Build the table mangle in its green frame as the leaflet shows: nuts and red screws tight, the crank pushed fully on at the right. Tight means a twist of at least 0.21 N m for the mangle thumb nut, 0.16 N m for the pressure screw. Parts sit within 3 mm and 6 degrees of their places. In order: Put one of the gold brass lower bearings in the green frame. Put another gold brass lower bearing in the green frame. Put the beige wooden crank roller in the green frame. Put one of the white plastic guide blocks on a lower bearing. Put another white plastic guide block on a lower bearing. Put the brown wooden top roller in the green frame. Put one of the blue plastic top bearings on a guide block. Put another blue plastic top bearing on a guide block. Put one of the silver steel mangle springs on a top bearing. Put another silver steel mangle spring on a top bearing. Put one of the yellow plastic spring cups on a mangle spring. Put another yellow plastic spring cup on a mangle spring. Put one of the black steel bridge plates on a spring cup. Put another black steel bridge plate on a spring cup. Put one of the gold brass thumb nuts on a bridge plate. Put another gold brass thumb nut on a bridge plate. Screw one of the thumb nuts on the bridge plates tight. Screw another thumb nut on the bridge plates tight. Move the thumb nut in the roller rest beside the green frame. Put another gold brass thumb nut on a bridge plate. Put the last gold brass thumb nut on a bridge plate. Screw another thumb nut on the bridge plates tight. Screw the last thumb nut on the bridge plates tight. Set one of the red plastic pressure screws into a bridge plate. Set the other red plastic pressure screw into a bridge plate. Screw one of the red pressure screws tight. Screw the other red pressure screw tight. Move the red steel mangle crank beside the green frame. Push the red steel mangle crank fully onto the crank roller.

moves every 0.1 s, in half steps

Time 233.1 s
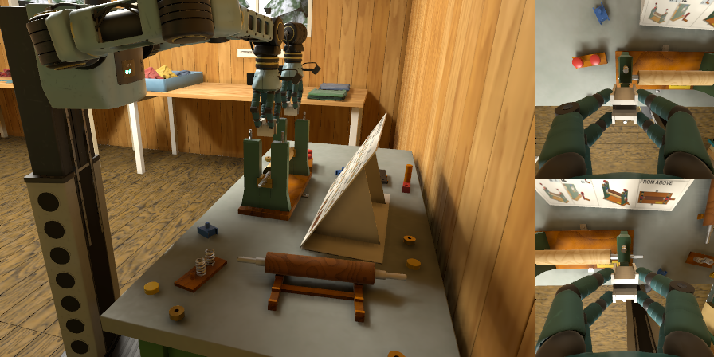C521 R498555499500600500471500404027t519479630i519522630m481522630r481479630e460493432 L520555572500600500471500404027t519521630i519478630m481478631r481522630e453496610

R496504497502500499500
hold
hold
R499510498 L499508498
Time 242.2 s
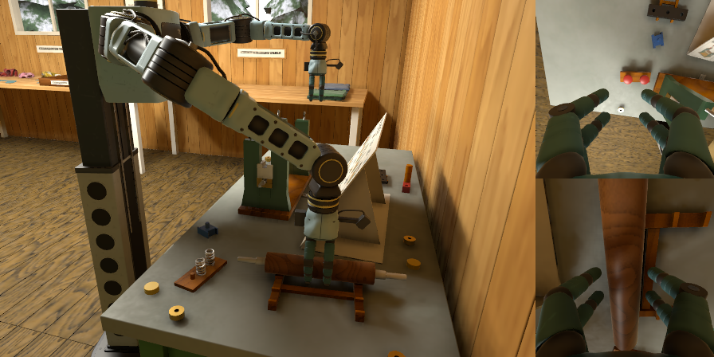C521 R525612418500600500480500402059t519462631i519538631m481538631r481461631e460517415 L545554609500600500487500401041t518529631i519472630m481472631r481529631e474496633

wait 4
R501502497
hold
hold
hold
Rt500512500i500488500m500488500r500512500
hold
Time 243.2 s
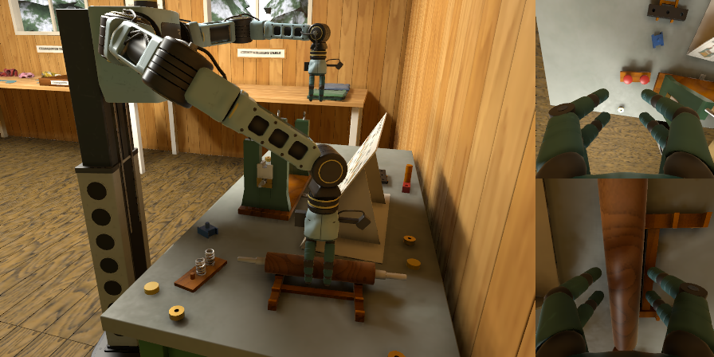C521 R525613418500600500480500402056t519464631i519536631m481537631r481463631e460517415 L545554609500600500487500401041t518529631i519472630m481472631r481529631e474496633

Rt500511500i500489500m500488500r500512500
Rt500504499i500493499m500493499r500507499
Rt500512497i500482495m500482495r500518495
Rt500520493i500470489m500470489r500529489
R500486496t500521493i500469488m500469488r500531488
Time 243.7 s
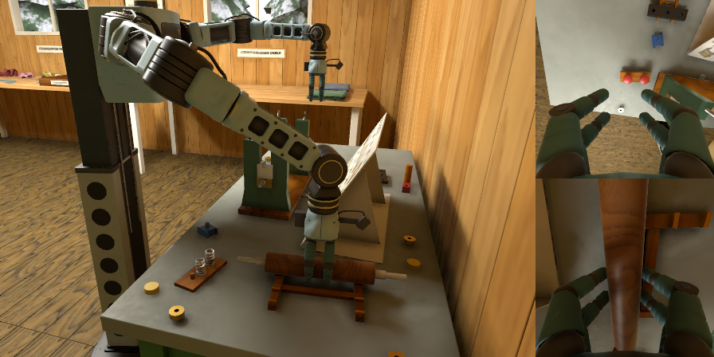C521 R525613418500600500480500402037t519473630i519527631m481527631r481473631e460517415 L545554609500600500487500401041t518529631i519472630m481472631r481529631e474496633

R500458496t500520494i500471489m500471489r500529489
R501422497500496500500t500518494i500472489m500473489r500527489
R499392498500492500500t500517495i500473490m500473490r500526490
R499366498500484500500m500474491
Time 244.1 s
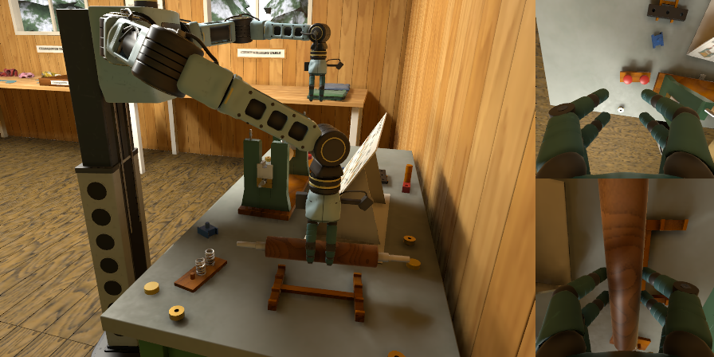C521 R525600417500600500483500401037t519473630i519527631m481527631r481473631e457513412 L545554609500600500487500401041t518529631i519472630m481472631r481529631e474496633

R499348498500476500500i500474491r500525491
R500338500501470502500e469444481 Le497504504
R497334502501466502500e476450486
R494334510501464502500e479452491
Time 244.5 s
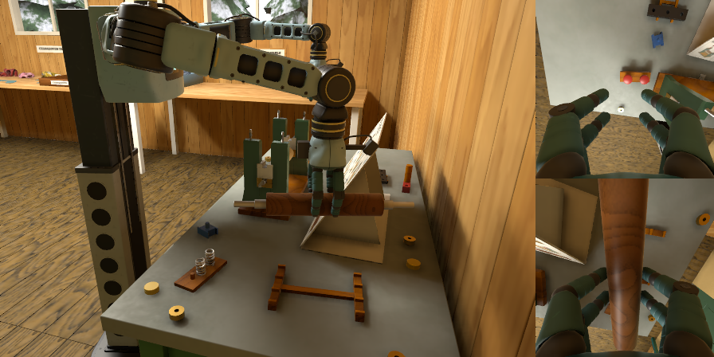C521 R525577417500600500498500400037t519473630i519527631m481527631r481473631e451504407 L545554609500600500487500401041t518529631i519472630m481472631r481529631e474496633

R489336522501462502500e484454495
R482344545501460502500
R473356570501460502500
R461382598500458500500t500516495m500475491r500524492
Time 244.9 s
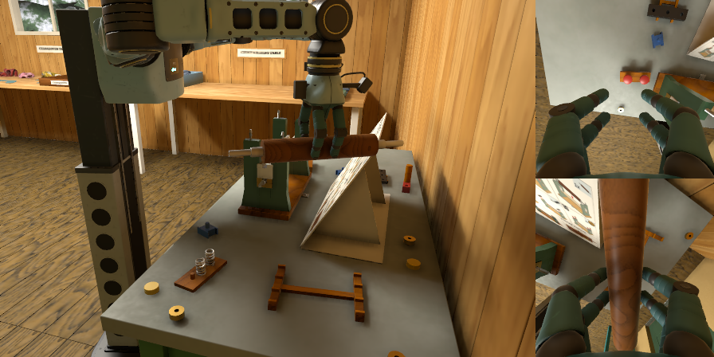C521 R523550424500600500520500402037t519473630i519527631m481527631r481473631e447498406 L545554609500600500487500401041t518529631i519472630m481472631r481529631e474497633

R450412620500456500500
R444446637501454502500
R443474647501454502500
R444494653501454502500
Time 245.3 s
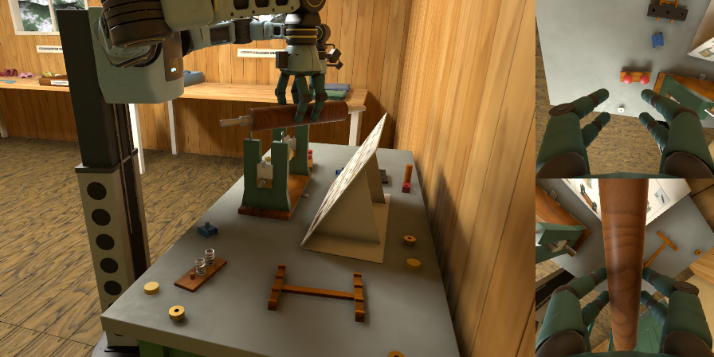C521 R513539449500600500547499412037t519473630i519527631m481527631r481473631e448495407 L545554609500600500487500401041t518529631i519472630m481472631r481529631e474497633

R449504657501454502500e555474533
R457508660503456501500e573472548
R464508660503456501500e585470562
R472510663503456501500e595470579
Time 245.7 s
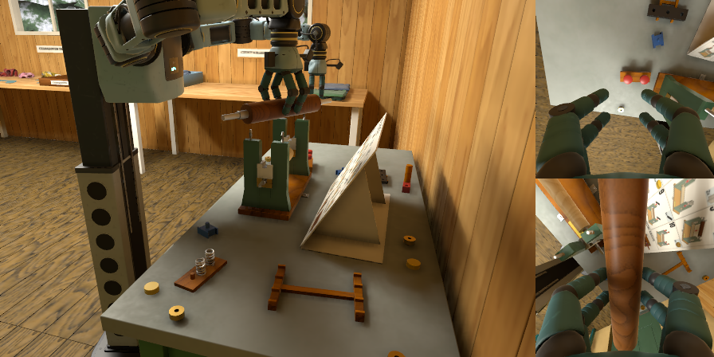C521 R507541476500600499568499427037t519473630i519527631m481527631r481473631e458491413 L545554609500600500487501401041t518529631i519472630m481472631r481529631e474496633

R482508664503456501500e602470599
R492508665503458501500e603474617
R502508666503458501500e599482630
R508512665503460501500e589490642
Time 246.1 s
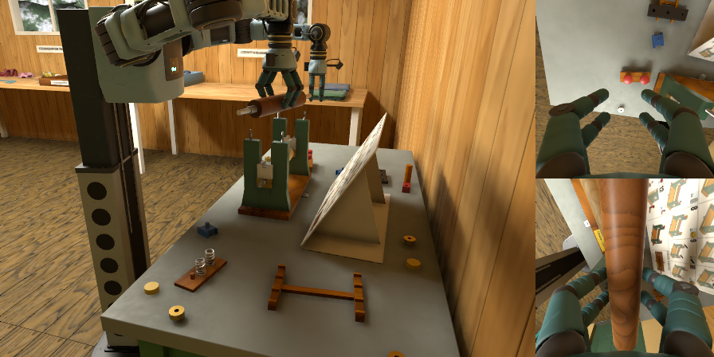C521 R507542504499600499584500446037t519473630i519527631m481527631r481473631e473487430 L545554609500600501487501401041t518529631i519472630m481472631r481529631e474496633

R512516663503462501500e578498651
R514528655503466498500e563510648
R512542640503468498500e548520643
R508564608503474498500e535532618
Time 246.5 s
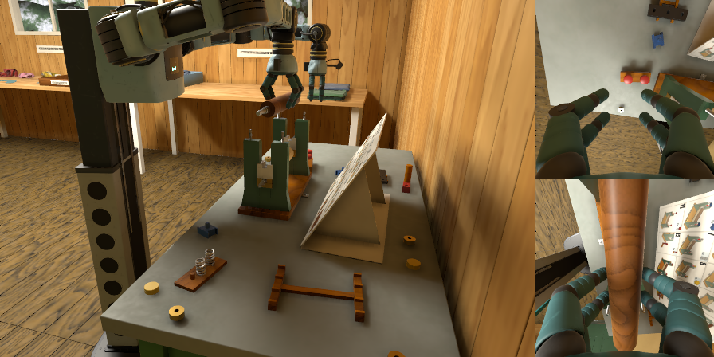C521 R509548529499600499593501464037t519473630i519527631m481527631r481473631e485488452 L545554609500600500487500401041t518529631i519472630m481472631r481529631e474496633

R502586565503480498500e523542577
R498604529503488498500e516548548
R497612506e511552528
R496610500e509550527
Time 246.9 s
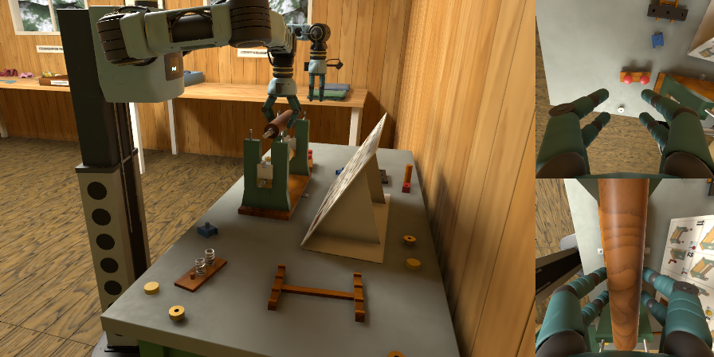C521 R510566535499600500595501470037t519473630i519527631m481527631r481473631e488496461 L545554609500600500487501401041t518529631i519472630m481472631r481529631e474496633

R495604498502498499500
R496580500
R496546497
hold
